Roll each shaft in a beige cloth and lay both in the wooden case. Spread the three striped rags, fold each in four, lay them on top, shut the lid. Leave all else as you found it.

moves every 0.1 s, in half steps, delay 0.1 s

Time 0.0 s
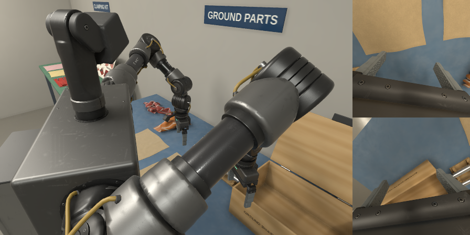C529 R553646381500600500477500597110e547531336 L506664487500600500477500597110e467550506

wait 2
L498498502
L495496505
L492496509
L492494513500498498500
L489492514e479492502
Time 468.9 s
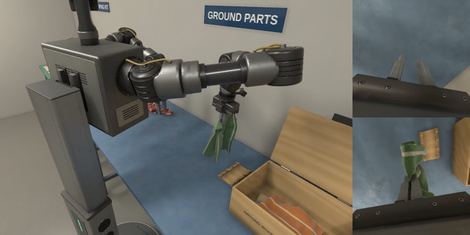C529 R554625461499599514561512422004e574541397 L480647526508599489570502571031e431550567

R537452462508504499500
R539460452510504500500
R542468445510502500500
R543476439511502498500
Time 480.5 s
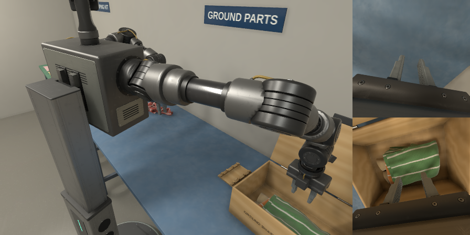C529 R608649379514598511560500420044e553546346 L480647526508599489570502571031e431550567

R481496525500506502500 L491498525506510501500
R470494543499510504500 L486498542509516504500
R460492554499514506500 L483500550511520504504
R452492567499516506500 L480498557513522506500
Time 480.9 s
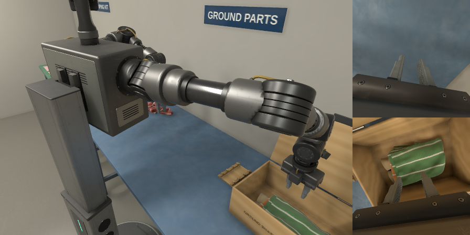C529 R604648384513599510556501417044e553547346 L478647532506600493576500565031e430548568

R444490575499518508497 L479498561515524507505
R441490581501518508497 L478496565515526507500
R441490579501520508500 L478498565515526507500e494476501
R441490579499520508500 L478498567517526507500
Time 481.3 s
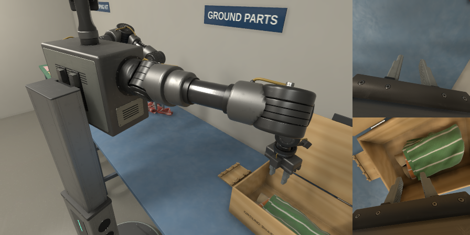C529 R593647399509599508546503411041e555549349 L474646544501600502586498551037e429545569

R441490581499520508500 L480498568517526507504
R441490581498518510500 L480498568517526507500
R441492579498520510500 L480496568515526507500
R443492569499522516500 L480496568517526507500e484502509
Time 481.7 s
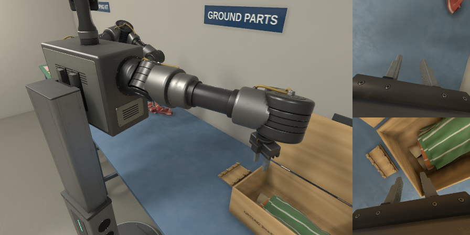C529 R581645415504600506533504406041e560556355 L470646557498599513594498535041e427541569

R447494558498526522500 L478498567517526507504e479506513
R450494552497528526500 L480500568515526505500
R450496552497528528500e524520549 L481500570516526503500e475502514
R452496550497528526500e521508544 L485502571516524503500e473508515
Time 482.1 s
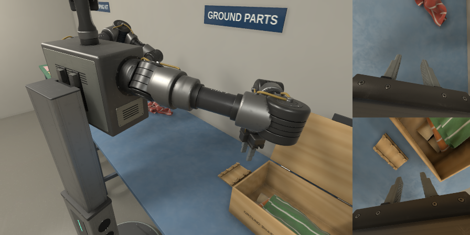C529 R571643427491599505515507401041e565564365 L466645571497597524599499517045e424541571

R452494552497528526497e519502542 L485506572516522501503e468516519
R450494552497528526500e517502540 L487508575514522499500e464524522
R450494552499528528500e516498537 L487510575514522499500e453530524
R450494552499526526500e512496533 L489512575515522497500e454524520
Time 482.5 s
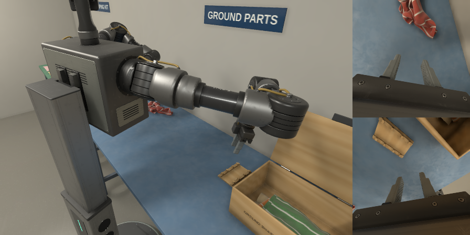C529 R561642437475597507494506400038e569565373 L464647585501594534600498501048e417544575

R450494552499528526500e512494533 L491510576515522497500e458520517
R450494552497528526500 L489510573515520497500e454526518
R450494552499528526500 L489510573515520497504e450528518
R443496557504526525500 L489510575513522496500e450520516
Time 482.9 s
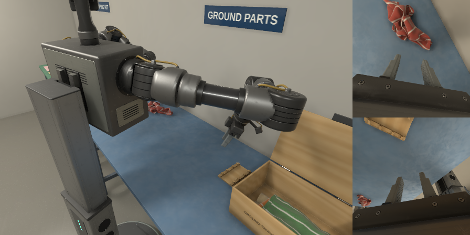C529 R551641448460591512474501403038e571565380 L462649600508590542599497486048e408549578

R436496562510526524500 L491510576513522496505e453518512
R432496565514528525500 L491508576515522497500e451526514
R432498563514528525500 L489510571515522497500e451528512
R432498565514528523500 L490510569515520497500e458524507
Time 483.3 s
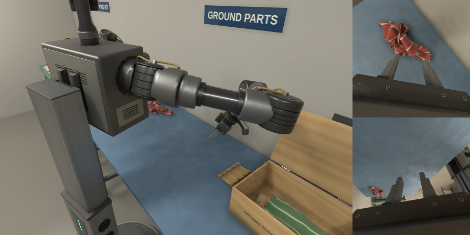C529 R539641460449582526457501410038e571568382 L460651615517586548596498471053e399554581

R433498565514526523500 L492508568513520496500e462520505
R436496562514526523500 L493508564511518498503e464520506
R444498553513524521500 L492508555511516498500e473518503
R456498543511520516500 L497506542509514497500e477516502
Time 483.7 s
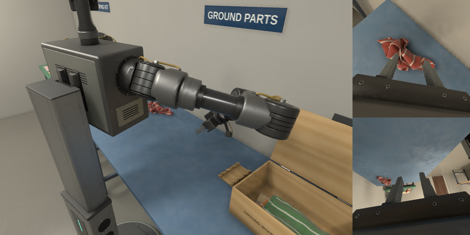C529 R526640472443571542441500419038e571574383 L458653629524582552591499459056e392558582

R468500533508514512500 L496504532507510497500e484512501
R483498517505508505500 L498500520504506499500e490512500
L499502506e492506501
Le500500500
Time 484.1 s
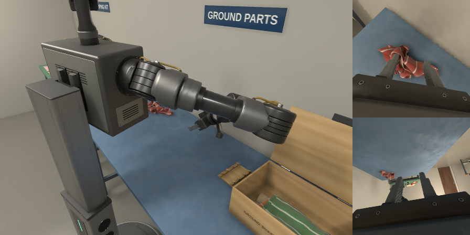C529 R520640478442565550435500424038e570578384 L457654635528579554588500453056e389561583

hold
hold
hold
L500502500495486495500
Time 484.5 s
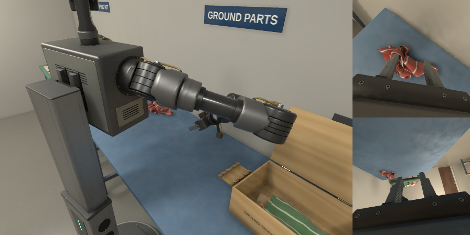C529 R520640478442565550434500424038e570578383 L457654634529579554588500453056e388561583

L500502502491474492500
L502502500487466492500
L502502500487466492497
L502504500487464492500
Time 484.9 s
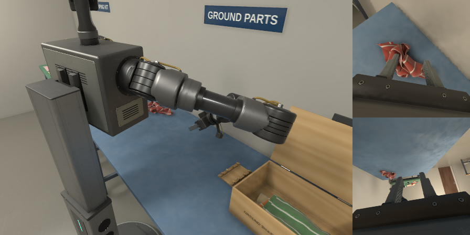C529 R520640478442565550434500424038e570578383 L457654635523581554595493469056e391562582

L500504500487466492500
L500502500487466492500
L500502500487466492500
L502504500487466492500
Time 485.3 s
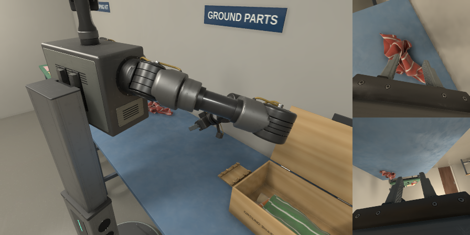C529 R520640478442565550434500424038e570578383 L457655635516585551599486493053e395564581

L502504500487466492500
L500502500489466492500
L502502498489466492497
L500502498487464492500
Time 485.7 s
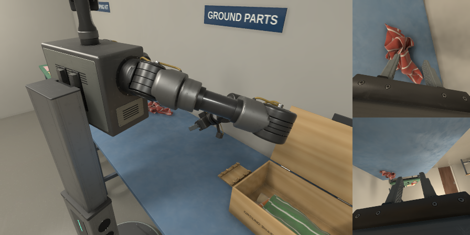C529 R520640478442565550434500424038e570578383 L458655635509588547596480518053e400567580

L502504498488464490500
L502504498487466492500
L502502498489468492500
L502500498493480495500
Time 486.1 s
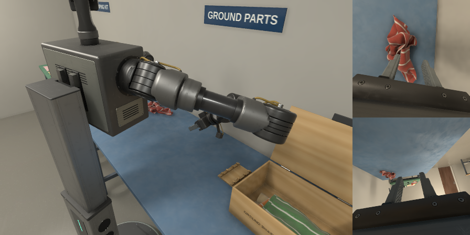C529 R520640478442565550434500424038e570578383 L458656634505591540588477542050e405569578

hold
hold
hold
hold
